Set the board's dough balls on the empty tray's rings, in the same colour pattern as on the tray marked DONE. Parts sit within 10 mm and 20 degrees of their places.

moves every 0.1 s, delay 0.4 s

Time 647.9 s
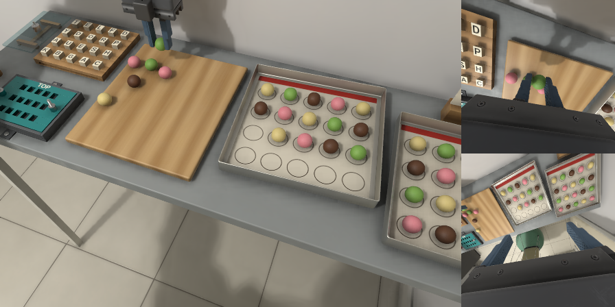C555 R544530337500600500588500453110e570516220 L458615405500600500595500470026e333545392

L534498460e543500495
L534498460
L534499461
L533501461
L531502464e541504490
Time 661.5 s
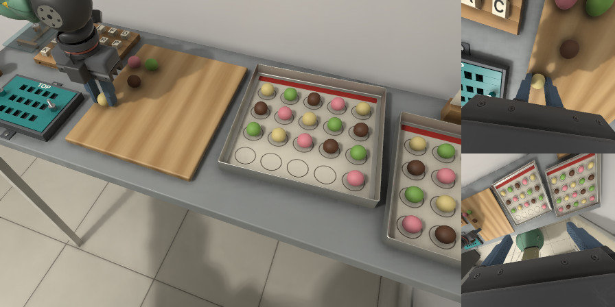C555 R544530337500600500588500453110e570516220 L429626376500600500595500470026e305549388

L538484482
L546492479
L550497477e559498507
L549499477e561496503
L549498477e559498501
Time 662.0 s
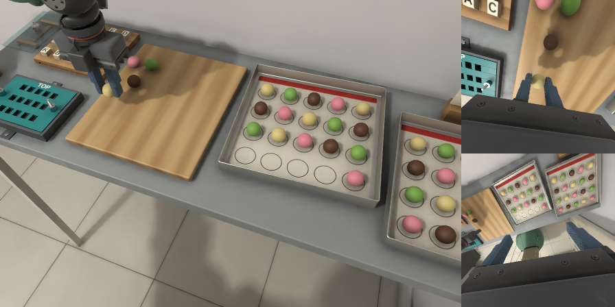C555 R544530337500600500588500453110e570516220 L436616372500600500595500470026e311543388

L548498477e557502499
L549498477e558502496
L549499477e556503494
L550499476e559505491
L549499477e556506489
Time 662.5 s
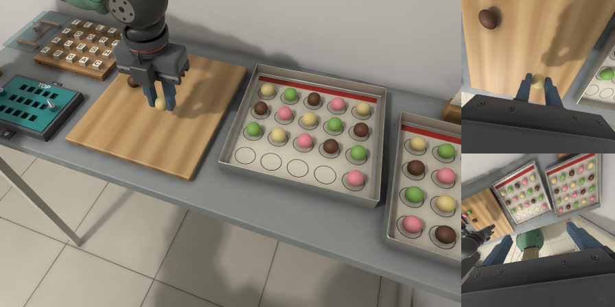C555 R544530337500600500588500453110e570516220 L465615361499600500595501470026e341539391

L549499477e554506487
L548498478e552506485
L549498477e554507482
L550498477e555509479
L550499477e553510477
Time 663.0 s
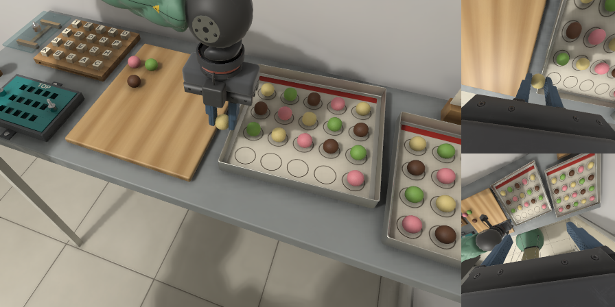C555 R544530337500600500588500453110e570516220 L493616349499600500595501470026e372539387

L547501478
L540505481
L533508484
L523509489
L515509493
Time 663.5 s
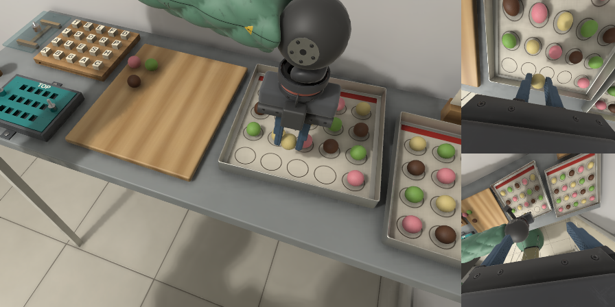C555 R544530337500600500588500453110e570515220 L522616337499600500595501470026e401540377

L506505497
hold
hold
hold
hold
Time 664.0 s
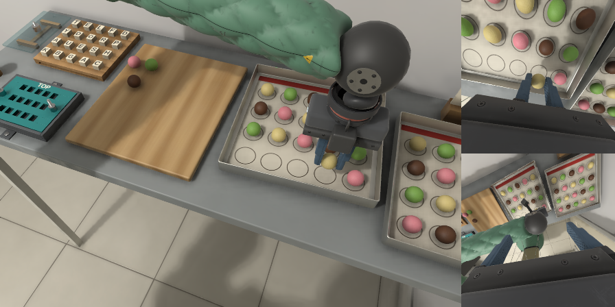C555 R544530337500600500588500453110e570515221 L536621331499600500595501470026e417545369

L499510500
L499521500
L499518500
L499507500500500500512
L498501499
hold
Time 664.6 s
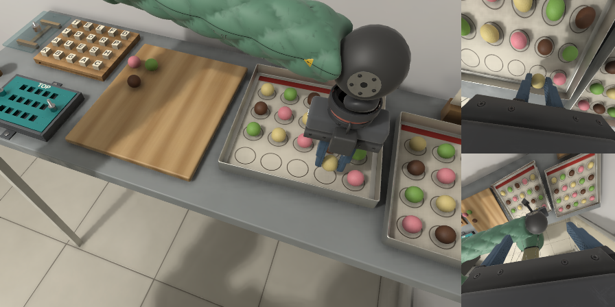C555 R544530337500600500588500453110e570515221 L537623331500600500595500470026e418546369

hold
L499497500
L499489500
L497480501
L491473507500503499500e495490502
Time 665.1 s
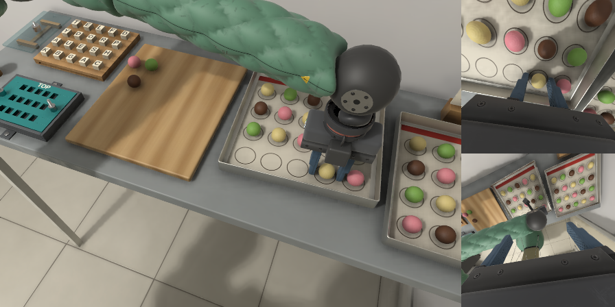C555 R544530337500600500588500453110e570515221 L536628331500600500595500470038e418549369

L482472514500507499500
L471478523500509500500
L462488531500510500500
L459494535500510500500
L459498535500510501500
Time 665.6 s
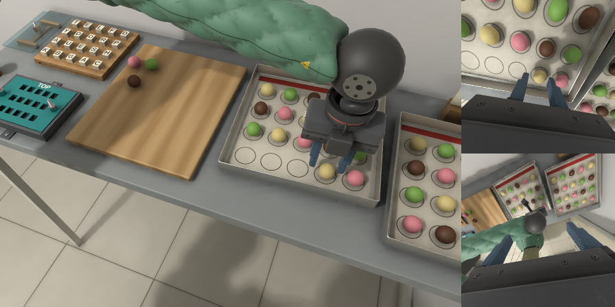C555 R544530337500600500588500453110e570515221 L535621332500600500595500468038e416545370

L459499534500510501500e463504518
L458499535500511500500
L458498534500511500500
L457498535500510500500
L459498534500510500500e461507512
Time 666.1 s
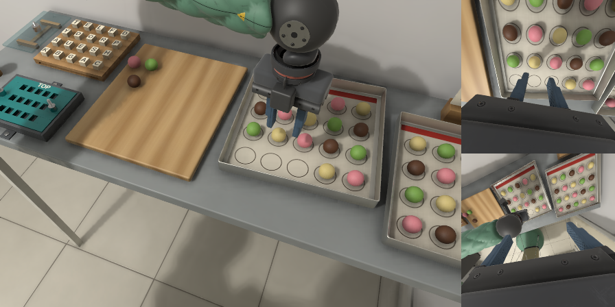C555 R544530337500600500588500453110e570515221 L516615348500600500587500451038e394543381

L458499536500510501500e459507511
L459499534500510501500e462508509
L458499535500510500500e460509508
L458499535500510500500e460508506
L458499535500510500500e463507504
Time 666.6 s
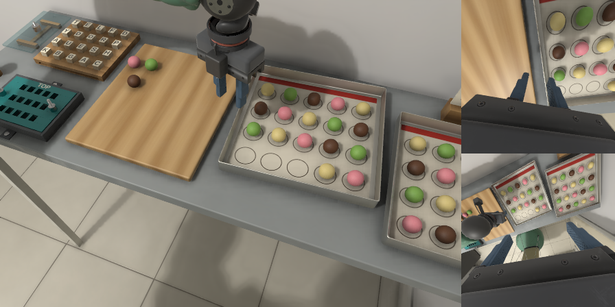C555 R544530337500600500588500453110e570515220 L492615367501600500575500434038e368544390

L457499536500511500500
L460499533500510500500
L465502529500509501500
L471505524500507501500
L478506518501505500500
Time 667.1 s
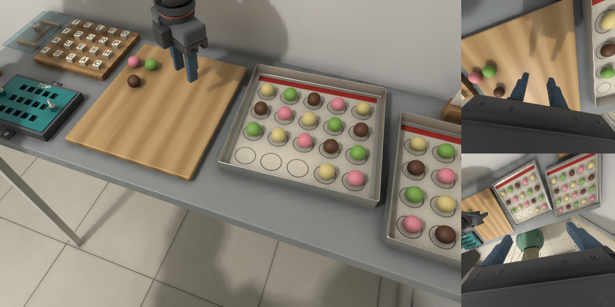C555 R544530337500600500588500453110e570516220 L469616386501600500561499421038e343546393

L485505512501504500500e492505500
L492503506
hold
hold
hold
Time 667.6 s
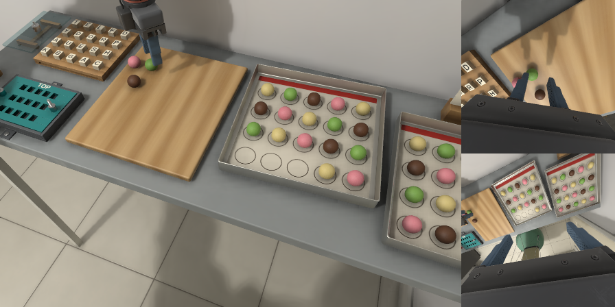C555 R544530337500600500588500453110e570516220 L451618401500600500548500412038e325551392

L499508499
L499517499
L498516499
L498510500
hold
L499500499
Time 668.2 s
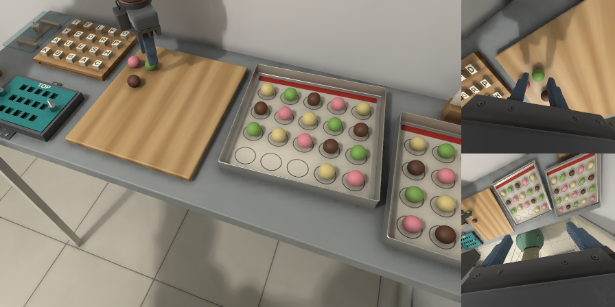C555 R544530337500600500588500453110e570516220 L450620402500600500546500411038e324551392

L499498499500500500488
hold
hold
hold
L499497500
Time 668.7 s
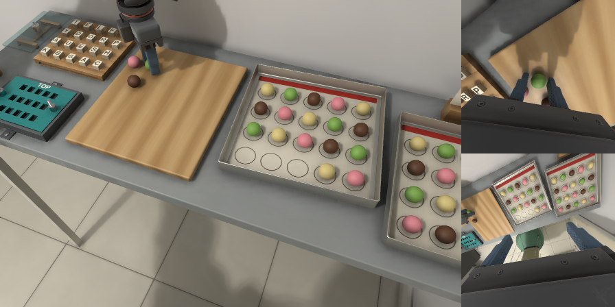C555 R544530337500600500588500453110e570516220 L449626402500600500546500411038e324554393

L499490499
L501482498
L508477490500496499500e514491500
L518477481500492499500e522488500
L528483472500490500500e534492501
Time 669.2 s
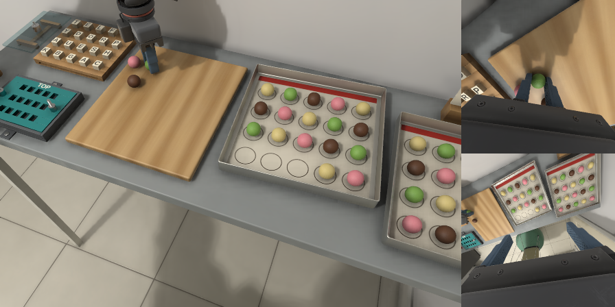C555 R544530337500600500588500453110e570516220 L449626403500600500546500411026e324554393

L536492465500490500500e543496501
L538497463500489500500e546498500
L537498463500488500500e547498498
L538498462500488500500e547499497
L537498462500489499500e548499495
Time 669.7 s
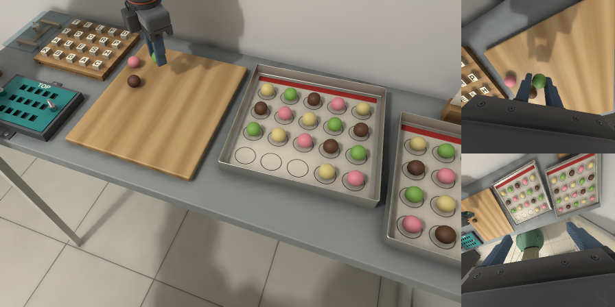C555 R544530337500600500588500453110e570516220 L458616395500600500555500417026e332548393

L537498463500489499500
L537499463500489500500
L537499463500489500500
L537499463500488499500e548501488
L538498462500488499500e549499485
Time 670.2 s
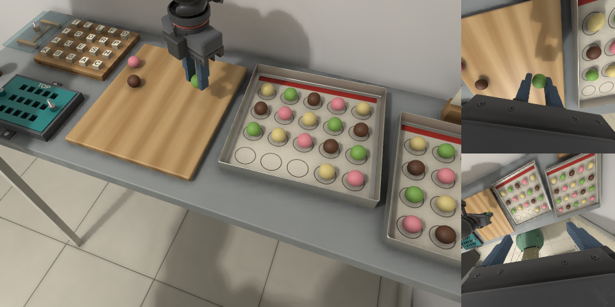C555 R544530337500600500588500453110e570516220 L480615375500600500572500431026e355544392

L537498462500489499500e549500483
L537499463500489499500
L536500464500489500500
L532504468500490500500
L525508475500492499500
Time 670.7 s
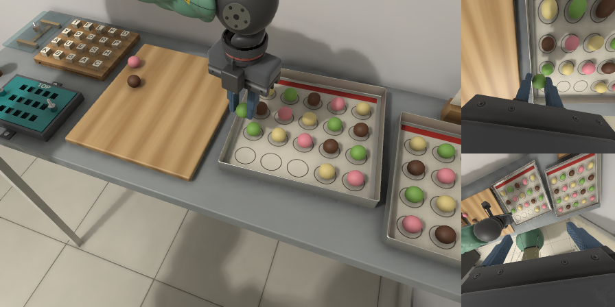C555 R544530337500600500588500453110e570515220 L502615355500600500586501448026e381542386

L517510482500494499500
L511509488500496499500
L505505494500498499500
L500500498
hold
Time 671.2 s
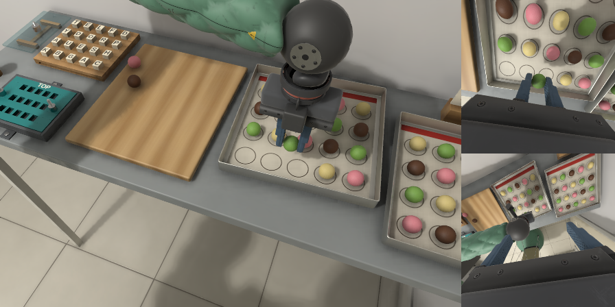C555 R544530337500600500588500453110e570515221 L521618338499600501594501466026e403542377

hold
hold
L499511500e506511499
L499521500e507515499
L498517500e507514499
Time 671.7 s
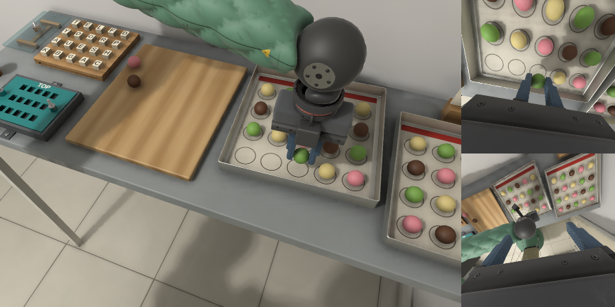C555 R544530337500600500588500453110e570515221 L525621334500600500595500470026e407544375

L499507500500500500512e505509499
hold
hold
hold
hold
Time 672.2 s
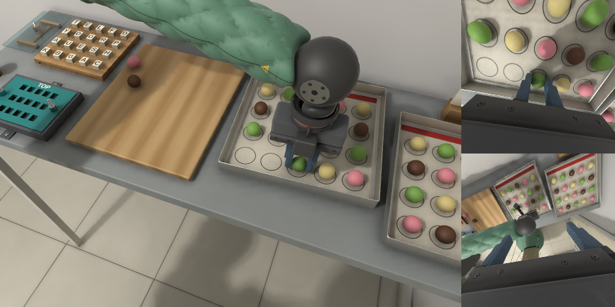C555 R544530337500600500588500453110e570515221 L525628334500600500595500470026e407547375

L499490500
L497481500
L490473505
L481470512
L469477521
L460488526
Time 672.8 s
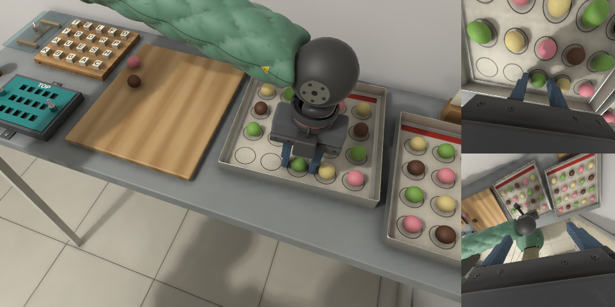C555 R544530337500600500588500453110e570515221 L525627334500600500595500470038e407546375

L456495529e458501519
L456498530e459502517
L455498530e457504516
L456499529e458505514
L456499529e458505512
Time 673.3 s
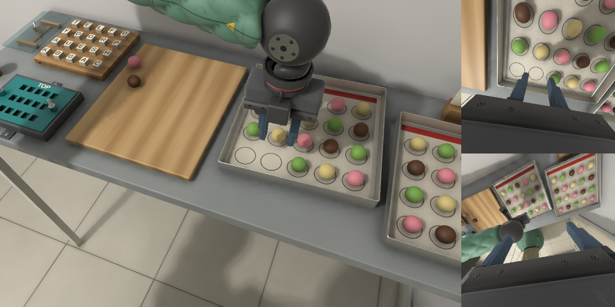C555 R544530337500600500588500453110e570515221 L512616343500600501595500470038e393541381

L456498529e456506511
L455498530e456507509
L455499531e456506507
L455499530e457506505
L456498529e456508504
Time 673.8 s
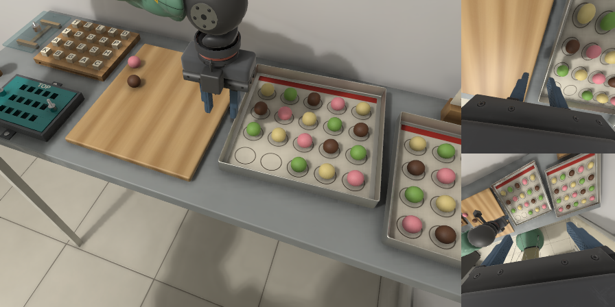C555 R544530337500600500588500453110e570515220 L487615359500600500595500470038e366540389

L455499530e456508502
L457500530e459508500
L461502526e465509499
L467505521e472509499
L476506515
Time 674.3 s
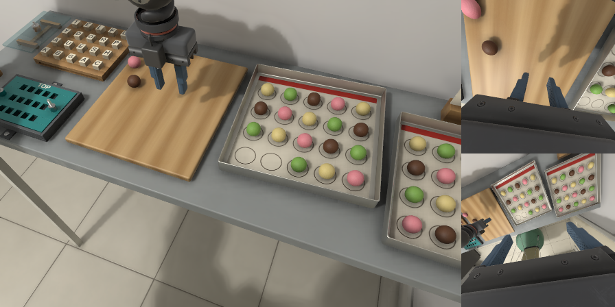C555 R544530337500600500588500453110e570516220 L463615375500600500595500470038e338541392

L485506510
L492503505
L497500501
hold
hold
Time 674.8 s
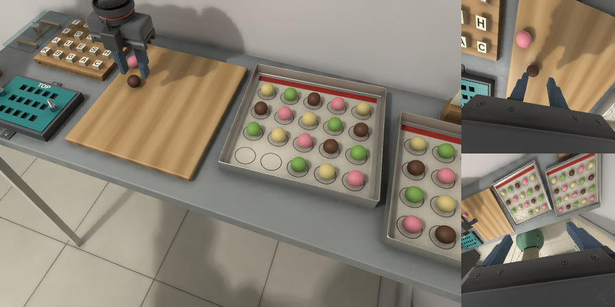C555 R544529337500600500588500453110e570516220 L444618388500600500595500469038e318544390

L499508499
L499517500
L499516500
L499510499
L499504499
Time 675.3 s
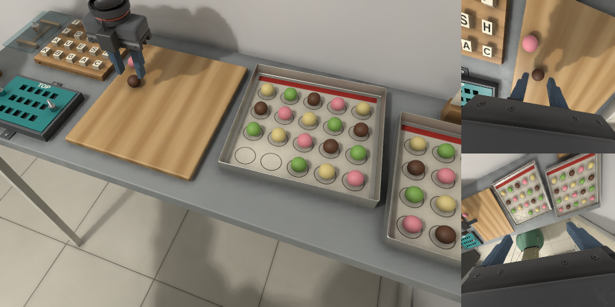C555 R544530337500600500588500453110e570516220 L442619389500600501595500470038e316545390

hold
L499499500500500500488
hold
hold
hold
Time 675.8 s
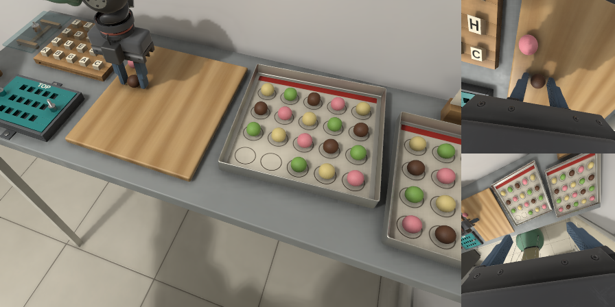C555 R544530337500600500588500453110e570516220 L442626389500600500595500470038e317549391

L499497499
L499489499
L500481498
L509477492e513490500
L519478484e525488501
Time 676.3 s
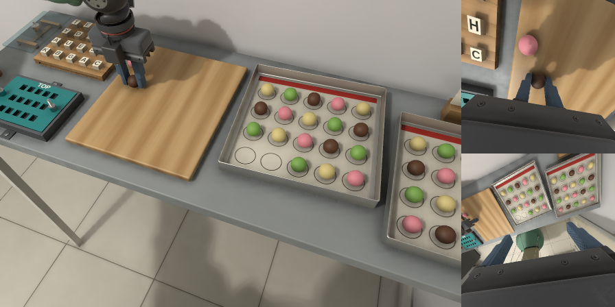C555 R544530337500600500588500453110e570516220 L442626389500600500595500470026e317549391

L531484476e537492503
L538492470e546495503
L541497468e550498502
L541498468e549501501
L541498467e551501499
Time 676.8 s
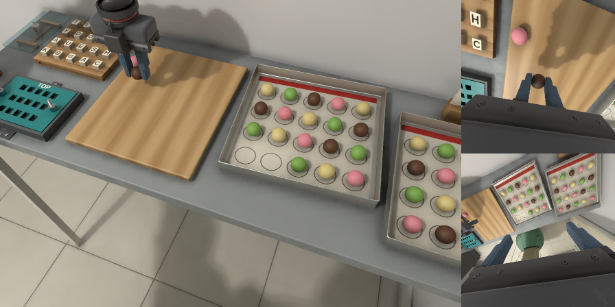C555 R544529337500600500588500453110e570516220 L448616384500600500595500470026e321544391

L541498467e551501497
L541498468e551502495
L541499468e551502493
L540499468e550503491
L540499467e550504489
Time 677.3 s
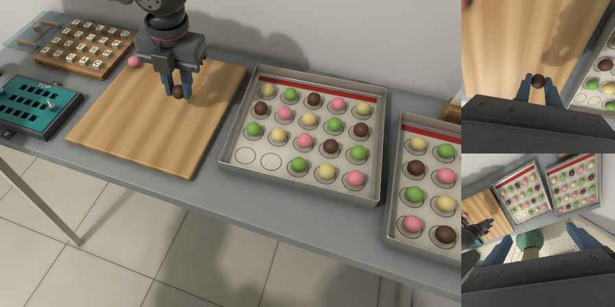C555 R544530337500600500588500453110e570516220 L472615368499600500595501470026e346541391

L540499469e549505487
L540500469e550506485
L534505472e544509486
L526508478e534511489
L519510485e526513492
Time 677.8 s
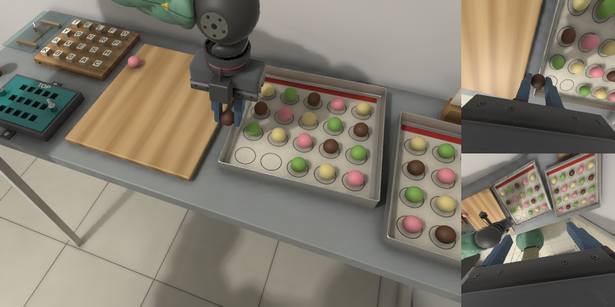C555 R544530337500600500588500453110e570515220 L495616350499600500595501470026e374539387

L511508491e519511494
L505505495
L501500498
hold
hold
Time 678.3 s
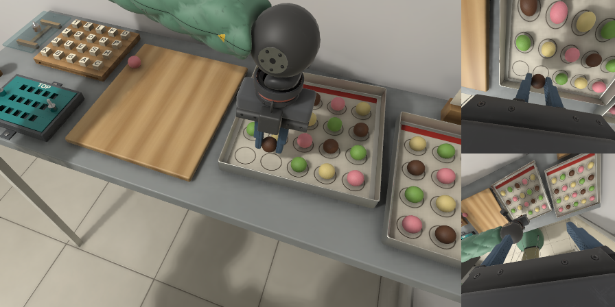C555 R544530337500600500588500453110e570515221 L512620339499600500595501470026e394541381

hold
L498511500
L498521500
L499517500
L499507500500500499512
L499501499
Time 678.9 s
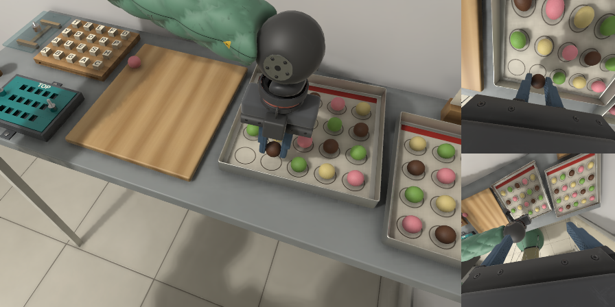C555 R544530337500600500588500453110e570515220 L513621338500600500595500470026e396542380

L498499499500500500500
hold
L499497500
L499490500
L498481501
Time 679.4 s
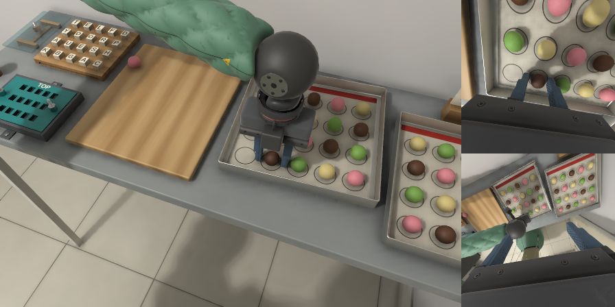C555 R544530337500600500588500453110e570515220 L513628338500600500595500470038e396546381

L492474506
L483471514
L472478525e472493510
L465487533e464497513
L461494537e460503515
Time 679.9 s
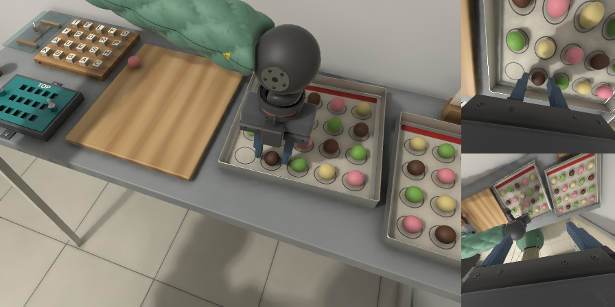C555 R544530337500600500588500453110e570515221 L513625338500600500595500470038e396545381

L461498536e460506514
L460499536e460506512
L461499536e461507510
L460498537e459507509
L461498536e462507507
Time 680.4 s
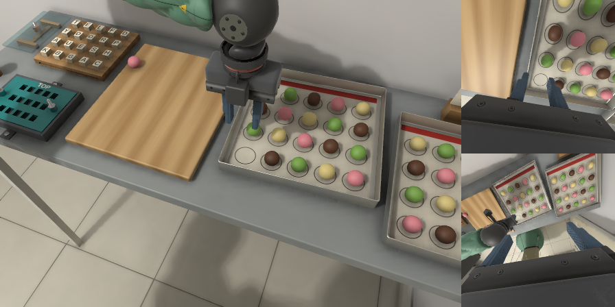C555 R544529337500600500588500453110e570515221 L497615352500600500595500470038e377540386

L460499536e461508506
L460499537e461510505
L460499537e462509503
L461499536e465507501
L461498536e466508500
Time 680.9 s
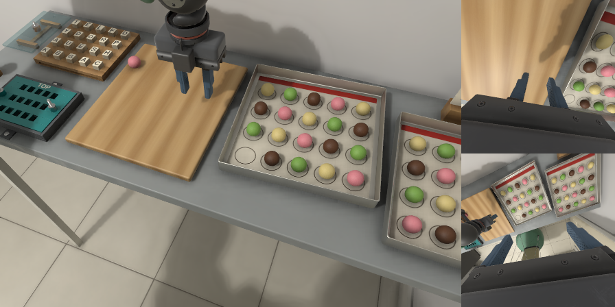C555 R544530337500600500588500453110e570515220 L476615372500600500595500469038e352541391

L462499535e468508499
L466502532
L472505525
L479507519
L486506513
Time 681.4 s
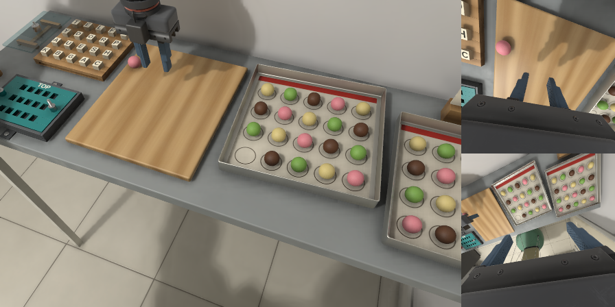C555 R544530337500600500588500453110e570516220 L454615392500600500595500469038e328544391

L493503506
L497500501
hold
hold
hold
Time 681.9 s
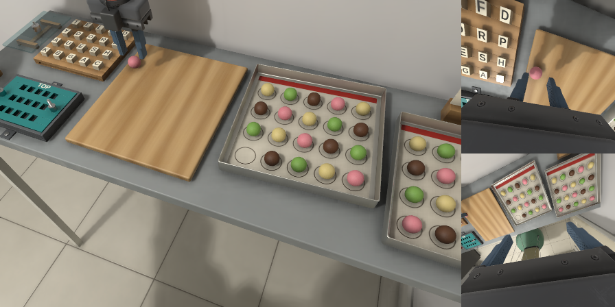C555 R544530337500600500588500453110e570516220 L440619405500600500595500470038e315547390

hold
L499508499
L499517499
L499517500e508509503
L499510500e506505502
hold
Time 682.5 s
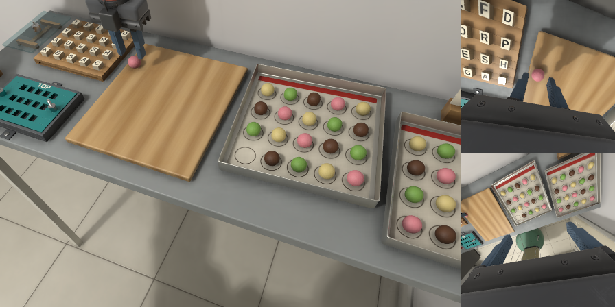C555 R544530337500600500588500453110e570516220 L439619405500600500595500470038e314548390

L498500499
L499499499500500500488
hold
hold
L499498500
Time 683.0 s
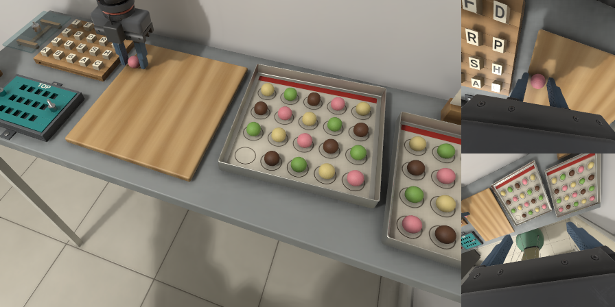C555 R544530337500600500588500453110e570516220 L439626405500600500595500470038e315550391

L499497500
L499490499
L500482498
L507476490
L517476480
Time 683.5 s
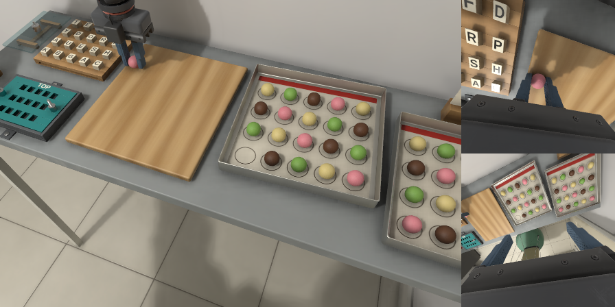C555 R544530337500600500588500453110e570516220 L439626405500600500595500470026e315550391

L526484471e531492503
L533492464e538493503
L536497461e542496503
L535499460e543498502
L535498459e544499501
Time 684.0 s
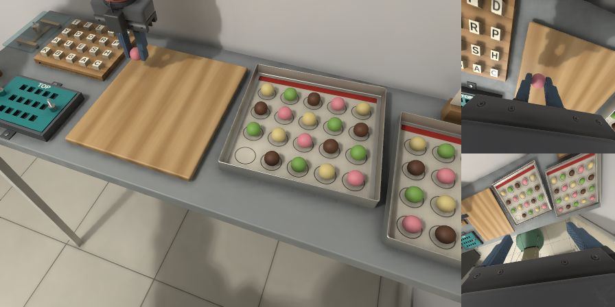C555 R544529337500600500588500453110e570516220 L445616399500600500595500469026e318546391

L535498460e544501500
L534498462e545500498
L535498460e548500496
L534499461e546501495
L535499461e548502493
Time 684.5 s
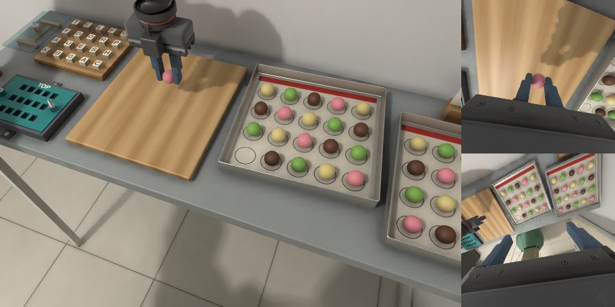C555 R544530337500600500588500453110e570516220 L465615378500600500595500470026e339542392

L534499461e548503491
L534501461e547504490
L529504467e542506490
L524508473
L516510482
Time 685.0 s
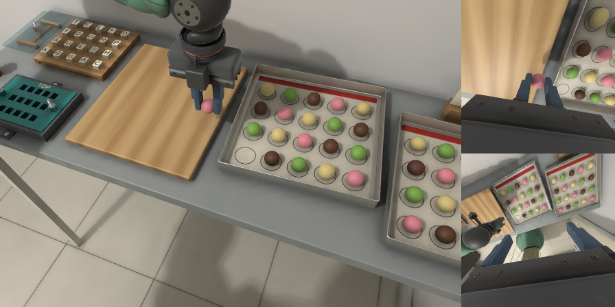C555 R544530337500600500588500453110e570515220 L486616357499600500595501470026e363540390

L510509487
L503505493
L500500498
hold
hold
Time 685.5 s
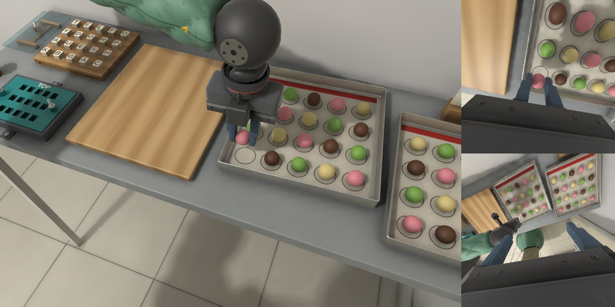C555 R544530337500600500588500453110e570515221 L500620343500600500595500470026e382541385

L498510500
L498521500
L499517500
L499508499500500500512
L498502499
hold
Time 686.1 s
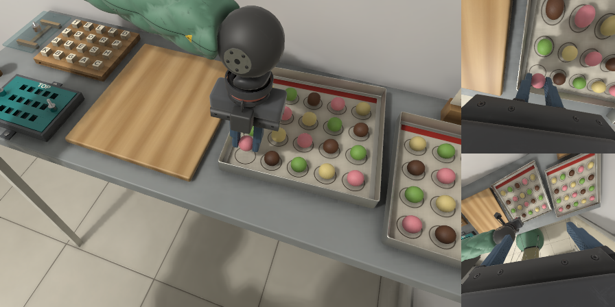C555 R544530337500600500588500453110e570515220 L501623342500600500595500470026e385543385

hold
L499497500
L499490500
L499482500
L497473500e499489498
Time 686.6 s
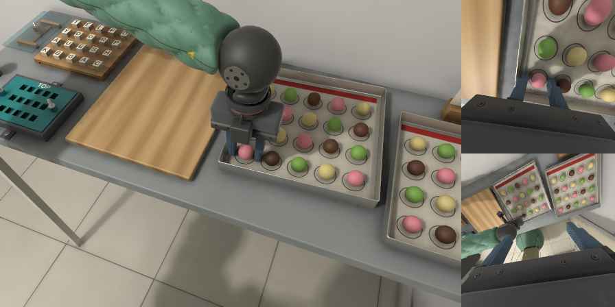C555 R544530337500600500588500453110e570515220 L501628342500600500595500470038e385546385

L495465501e495485498
L487460504e488484500
L479460508500500500532e479485503
L476466510
L476476509
